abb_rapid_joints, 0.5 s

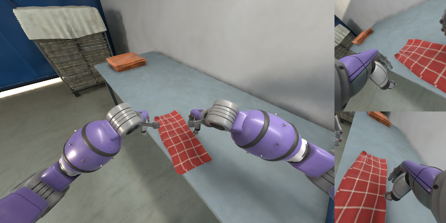R joints 70 46 -57 124 31 -83 60, 486 -121 885, 0 4 -100, 100 8 0, 39, tips 15 20 124, 21 74 125, 4 74 125, -13 75 122. L joints 56 30 -42 125 16 -98 53, 477 97 885, 2 -4 -100, -100 -4 -2, 40, tips 15 -20 124, 21 -74 126, 4 -74 125, -13 -75 122. Torso joints 421. Base. Head 0 45. Camera 171 0 1305, 71 0 -71, 0 -100 0
T_ROB_R: MoveAbsJ [70.5,45.5,-56.8,123.6,31.2,-82.7,59.9], vmax, fine, tool0;
T_ROB_R: g_MoveTo 39.2;
T_ROB_R: Set_thumb [14.9,19.7,124.4];
T_ROB_R: Set_index [20.8,73.8,125.3];
T_ROB_R: Set_middle [3.9,74.0,125.2];
T_ROB_R: Set_ring [-12.8,74.9,121.7];
T_ROB_L: MoveAbsJ [56.4,29.8,-41.9,125.0,15.8,-97.5,53.4], vmax, fine, tool0;
T_ROB_L: g_MoveTo 39.5;
T_ROB_L: Set_thumb [14.6,-19.5,124.1];
T_ROB_L: Set_index [21.0,-74.1,125.5];
T_ROB_L: Set_middle [4.2,-74.1,125.3];
T_ROB_L: Set_ring [-12.6,-74.6,122.0];
Set_torso [421.5];
Set_base [0.0,0.0,0.0];
Set_head [0.0,44.9];

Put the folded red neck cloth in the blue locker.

T_ROB_R: MoveAbsJ [71.2,47.0,-56.7,115.3,40.8,-66.9,42.9], vmax, fine, tool0;
T_ROB_R: Set_thumb [15.0,19.5,124.4];
T_ROB_R: Set_index [20.8,73.9,125.3];
T_ROB_R: Set_middle [3.9,74.1,125.2];
T_ROB_R: Set_ring [-12.8,75.0,121.7];
T_ROB_L: MoveAbsJ [56.2,18.7,-48.4,121.3,3.0,-104.3,63.4], vmax, fine, tool0;
T_ROB_L: g_MoveTo 39.3;
T_ROB_L: Set_thumb [14.7,-19.8,124.9];
T_ROB_L: Set_index [21.0,-73.7,125.5];
T_ROB_L: Set_middle [4.3,-74.1,125.2];
Set_base [0.0,0.2,0.0];
